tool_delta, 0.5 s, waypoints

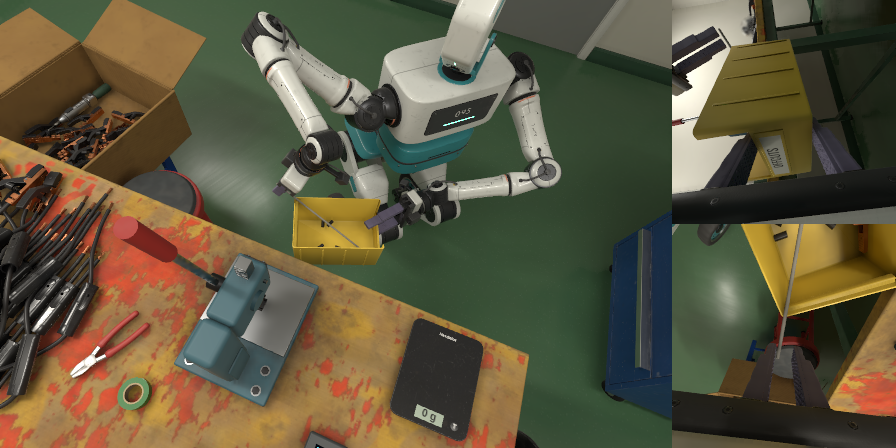R -91 842 558, -41 89 21, -45 0 -89, 24. L 152 974 504, -86 1 -52, 0 100 1, 68. Camera 1659, 5 88 47, 100 -6 0

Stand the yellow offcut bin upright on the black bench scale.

R435501472500500500500 L482458476503495500490
